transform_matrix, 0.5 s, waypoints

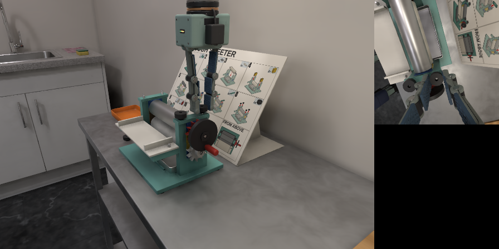R 509 63 985, 0 0 -100, 100 0 0, 25. Base. Camera 186 -389 1171, 49 78 -40, 84 -54 -2
matrix: 0.001 1.000 -0.004 0.509 1.000 -0.001 -0.002 0.063 -0.002 -0.004 -1.000 0.985; gripper: 0.025
base: 0.000 0.000 0.000

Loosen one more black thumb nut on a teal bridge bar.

matrix: -0.894 0.448 0.005 0.509 0.448 0.894 0.002 0.063 -0.004 0.004 -1.000 0.985; gripper: 0.000
